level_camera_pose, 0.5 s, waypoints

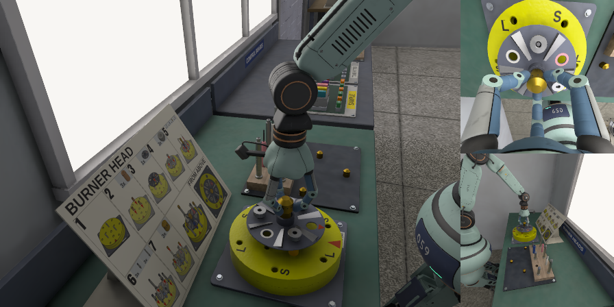R 91 463 563, -1 100 0, 71 1 70, 24, tips 0 -21 144, 17 9 144, -17 10 144. Base. Camera 1448, -3 51 86, 100 5 0
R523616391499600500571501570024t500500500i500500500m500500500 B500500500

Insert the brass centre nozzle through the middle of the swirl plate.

R523618391499600500571501570010t500526485i468482477m531482477
